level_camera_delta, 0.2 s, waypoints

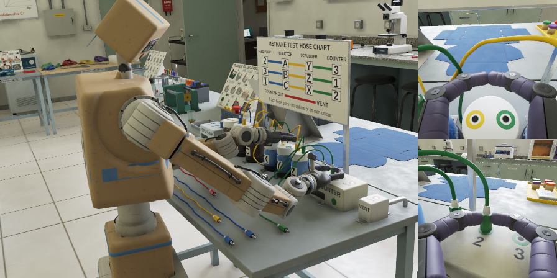R 368 533 1400, 69 0 72, 72 0 -69, 7, tips 0 -13 130, 0 11 131. L 285 487 1635, 87 21 45, 47 0 -88, 0, tips 0 8 132, 0 -5 133. Base. Camera 629, -2 28 96, 100 7 0

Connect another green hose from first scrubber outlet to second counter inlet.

R500499500500500500493t500518487i500473479 L469500485500500500500t500494498i500504497 B500500500
